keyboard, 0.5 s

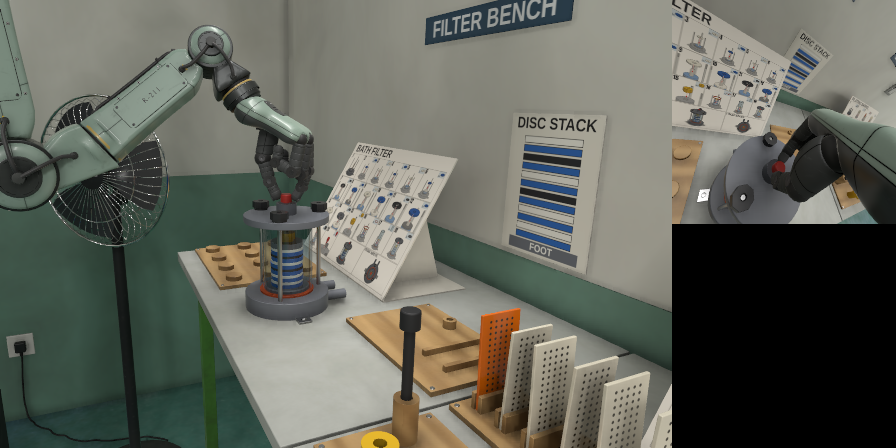R -84 150 882, 0 100 -1, 99 0 -14, 7, tips 20 37 148, 22 73 150, 8 54 76, -14 51 67. Base. Camera 353, 0 23 97, 100 -1 0

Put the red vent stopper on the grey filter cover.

> d3 r9 z6 thumb 0 -5 0 index 0 4 0
